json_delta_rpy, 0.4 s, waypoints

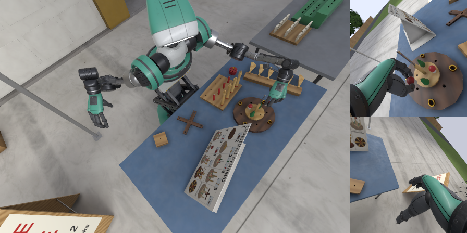R 111 -508 1075, 0 0 -100, 67 -74 0, 96, tips 15 -12 123, 21 106 124, 4 106 125, -13 107 122, -28 104 102. L 630 193 898, 0 -1 -100, -34 94 -1, 19, tips 15 -29 124, 24 -63 125, 7 -63 125, -11 -43 56, -22 -41 51. Base. Camera 685 -471 1744, -41 24 -88, 70 70 -13

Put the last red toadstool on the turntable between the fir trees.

{"right": {"position": {"x": -0.3, "y": 0.2, "z": 0.1}, "rotation": {"roll": 0.2, "pitch": -0.1, "yaw": 0.9}, "thumb": {"thumb_x": 0.0, "thumb_y": 0.1, "thumb_z": 0.0}, "index": {"index_x": 0.0, "index_y": -0.1, "index_z": 0.0}, "ring": {"ring_x": 0.0, "ring_y": -0.1, "ring_z": 0.0}}, "left": {"position": {"x": 14.2, "y": -43.1, "z": -36.2}, "rotation": {"roll": -0.3, "pitch": -0.4, "yaw": -2.7}, "grip": 0.05, "thumb": {"thumb_x": 1.0, "thumb_y": -10.7, "thumb_z": -2.6}, "index": {"index_x": -1.0, "index_y": 5.1, "index_z": -1.7}, "middle": {"middle_x": -0.3, "middle_y": 5.2, "middle_z": -1.9}, "ring": {"ring_x": 0.7, "ring_y": 0.5, "ring_z": 0.3}, "little": {"little_x": 0.5, "little_y": 0.1, "little_z": 0.1}}, "base": {"forward": 0.1, "left": 0.5, "turn_left": 0.0}}
